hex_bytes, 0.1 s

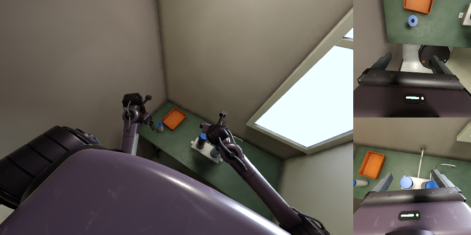R 200 567 319, 23 79 57, 94 -2 -35, 110. L -183 594 368, 5 100 6, 81 0 -59, 110. Base. Camera 850, 0 82 57, 100 0 0

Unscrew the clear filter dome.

8008008008008008000008F686C82B801829842000800800800
